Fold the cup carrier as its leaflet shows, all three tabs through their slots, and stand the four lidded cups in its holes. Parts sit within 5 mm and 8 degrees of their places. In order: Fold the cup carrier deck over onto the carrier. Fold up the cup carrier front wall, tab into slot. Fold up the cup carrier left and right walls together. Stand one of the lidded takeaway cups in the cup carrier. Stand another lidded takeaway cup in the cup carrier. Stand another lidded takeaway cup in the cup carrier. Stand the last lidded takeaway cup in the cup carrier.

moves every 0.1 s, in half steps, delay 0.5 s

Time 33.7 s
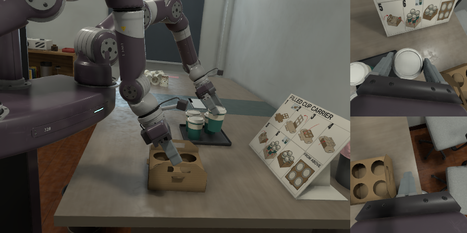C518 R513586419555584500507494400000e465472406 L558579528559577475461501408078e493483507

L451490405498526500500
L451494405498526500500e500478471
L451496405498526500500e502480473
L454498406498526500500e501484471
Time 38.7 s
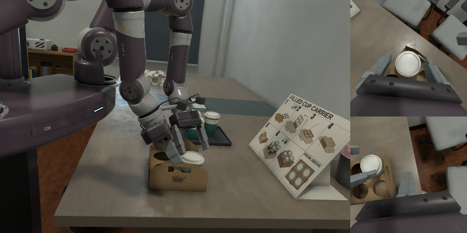C518 R513586419555583500508495400000e466472406 L530591453538576448419500442086e500479479

L526498611502468500500
L526498611502468501500
L526498611502468501500
L526496611502468500500
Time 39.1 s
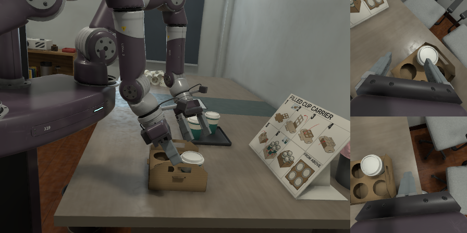C518 R513586419555583500508495400000e466472406 L534588471546576454430500429086e495476489

L524496612502468500500
L524496612502468500500
L524498612502468500500
L524498613502468500500
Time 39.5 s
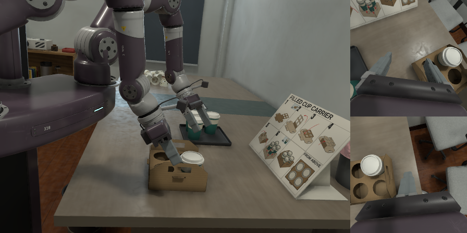C518 R513586419555583500508495400000e465472406 L540587497555577467450500414086e491478498

L524496613502468500500
L524496613502466500500
L522496612502466500500
L522496612502468500500
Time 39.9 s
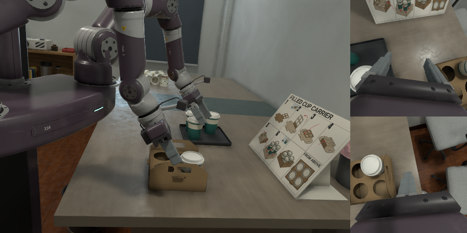C518 R513586419555583500508495400000e465472406 L546587520561577481470499405086e489482505

L522496612502468500500
L520502604504470499500
L516508589504474499500
L508508554502484500500
